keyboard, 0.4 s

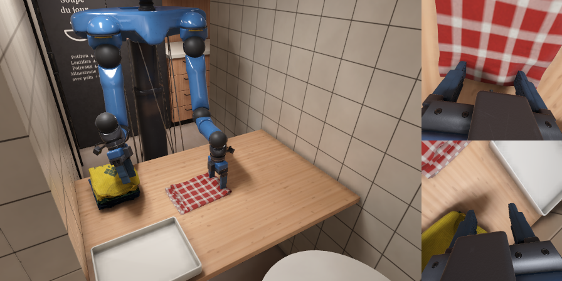R -310 653 799, 31 91 -29, -4 -29 -96, 56. L 39 805 965, 1 100 -1, -53 1 85, 84. Base. Camera 829, 1 52 86, 100 -1 0

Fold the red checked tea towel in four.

L> a4 f5 s2
